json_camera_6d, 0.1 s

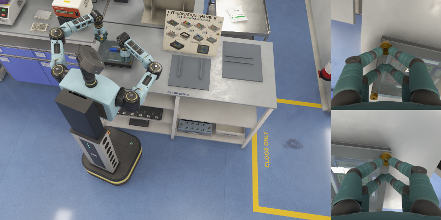R -278 -356 1983, -2 49 87, -1 87 -49, 8, tips 17 -12 131, 19 12 131, -19 4 130, -19 -6 130. L -476 -532 2073, -3 48 87, 100 -5 6, 8, tips 19 12 132, 19 -13 132, -19 -5 130, -19 4 130. Base. Camera 1660, 3 -48 -88
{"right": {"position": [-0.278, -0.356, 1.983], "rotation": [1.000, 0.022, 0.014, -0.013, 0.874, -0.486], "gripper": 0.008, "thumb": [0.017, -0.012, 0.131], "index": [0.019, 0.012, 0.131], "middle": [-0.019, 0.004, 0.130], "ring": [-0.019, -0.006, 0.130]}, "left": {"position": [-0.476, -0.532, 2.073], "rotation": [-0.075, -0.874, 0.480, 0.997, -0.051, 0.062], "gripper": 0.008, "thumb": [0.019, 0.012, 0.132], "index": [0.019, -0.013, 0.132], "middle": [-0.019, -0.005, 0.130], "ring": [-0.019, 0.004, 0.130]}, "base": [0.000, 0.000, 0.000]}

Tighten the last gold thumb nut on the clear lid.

{"right": {"position": [-0.276, -0.365, 1.989], "rotation": [0.785, 0.553, -0.278, -0.619, 0.680, -0.393], "gripper": 0.000, "thumb": [0.018, 0.013, 0.117], "index": [0.019, -0.023, 0.108], "middle": [-0.019, -0.029, 0.105], "ring": [-0.019, 0.026, 0.107]}, "left": {"position": [-0.488, -0.535, 2.075], "rotation": [0.548, -0.725, 0.418, 0.836, 0.491, -0.243], "gripper": 0.000, "thumb": [0.019, -0.015, 0.116], "index": [0.019, 0.025, 0.106], "middle": [-0.019, 0.026, 0.107], "ring": [-0.019, -0.027, 0.106]}, "base": [0.000, 0.000, 0.000]}
